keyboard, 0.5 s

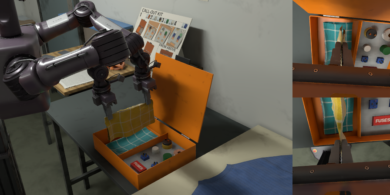R -189 665 1160, 10 99 7, 59 0 -81, 3. L -30 665 1277, 10 99 8, 59 1 -81, 2. Base. Camera 1646, -2 45 89, 100 6 0

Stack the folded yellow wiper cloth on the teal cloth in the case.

R> d25 f34 s35 i1 l1 x2 L> d25 f34 s35 i1 l2 x2
